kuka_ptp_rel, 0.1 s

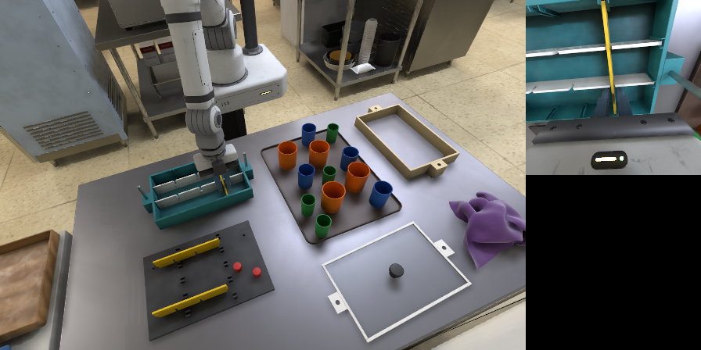R joints 20 36 126 15 10 145, 481 -141 39, 14 0 -99, -1 100 -1, 14. Torso joints 493. Base. Camera 990 -162 649, -62 17 -76, 35 93 -7

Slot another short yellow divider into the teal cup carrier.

PTP_REL {A1 0.59, A2 -1.21, A3 -1.69, A4 -0.86, A5 3.53, A6 -2.81}
